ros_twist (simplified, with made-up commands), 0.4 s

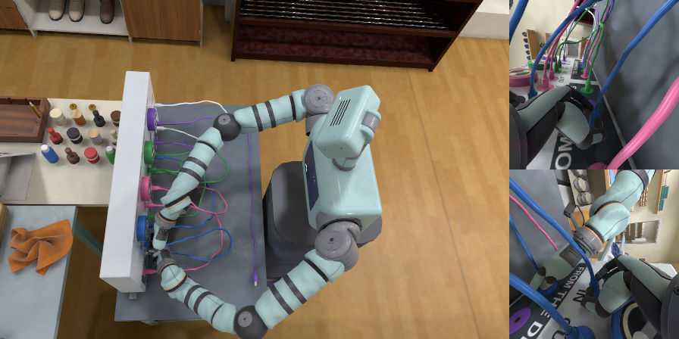R 588 164 163, 57 0 -82, 0 100 0, 4, tips 16 27 89, 15 49 91, 5 38 53. L 587 158 49, 58 -17 -80, 0 98 -21, 5, tips 16 -26 90, 15 -50 91, 6 -38 52. Base. Camera 413 462 1382, -13 -42 -90, -99 4 12

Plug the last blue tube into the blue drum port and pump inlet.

right_twist: {linear: {x: 0.006, y: -0.002, z: -0.002}, angular: {x: 0.00, y: 0.00, z: 0.00}}
right_gripper: {position: 0.000}
right_thumb: {thumb_x: 0.000, thumb_y: 0.000, thumb_z: 0.000}
right_index: {index_x: 0.000, index_y: 0.000, index_z: 0.000}
right_middle: {middle_x: 0.000, middle_y: 0.000, middle_z: 0.000}
left_twist: {linear: {x: 0.005, y: -0.001, z: -0.001}, angular: {x: 0.00, y: 0.00, z: 0.00}}
left_gripper: {position: 0.000}
left_thumb: {thumb_x: 0.001, thumb_y: -0.005, thumb_z: -0.004}
left_index: {index_x: 0.001, index_y: 0.005, index_z: -0.003}
left_middle: {middle_x: 0.000, middle_y: 0.000, middle_z: 0.000}
cmd_vel: {linear: {x: 0.000, y: 0.000}, angular: {z: 0.000}}
